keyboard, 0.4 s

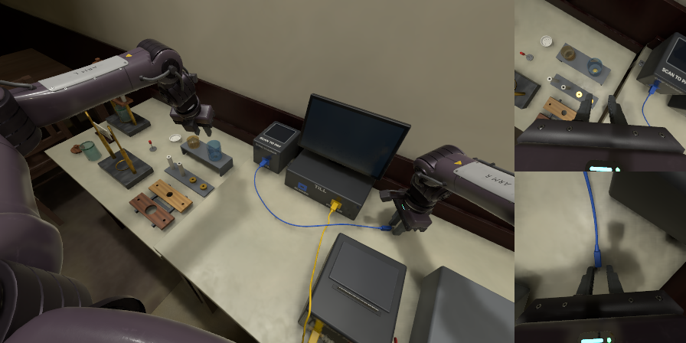R 423 636 358, 0 100 0, 4 0 100, 23. L -174 456 599, 7 91 40, 98 0 -18, 29. Base. Camera 650, 0 73 68, 100 0 0

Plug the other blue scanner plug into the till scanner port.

R> f1 x23
